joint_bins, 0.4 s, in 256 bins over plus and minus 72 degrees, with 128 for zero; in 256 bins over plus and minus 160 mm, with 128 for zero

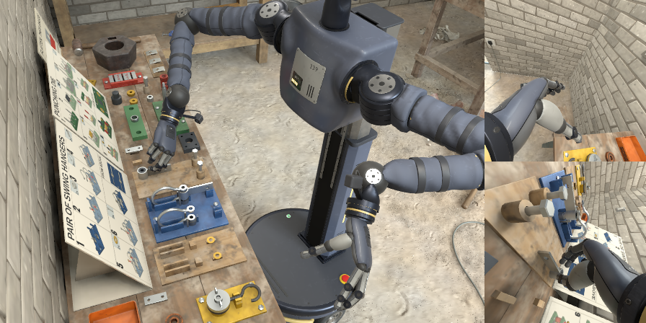R joints 61 62 -91 117 25 -28 -5, 528 -187 44, 64 -14 -75, 22 98 1, 19, tips 15 30 124, 23 64 125, 6 64 125, -10 40 66, -22 39 60. L joints 70 105 -76 136 35 -69 156, 448 483 247, 78 -13 -61, -4 -99 15, 96, tips 15 12 123, 21 -106 124, 4 -106 125, -13 -107 122, -28 -104 102. Torso joints 739. Base. Camera 864 797 1025, -41 -60 -69, -84 54 3

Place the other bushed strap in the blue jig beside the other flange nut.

125 126 129 126 124 127 130 51 128 128 128 128 128 128 128 128 128 128 128 128 128 128 128 128 128 128 128 128 128 128 255 128 128 128 128 128 128 128 128 128 128 128 128 128 128 128 128 128 128 128
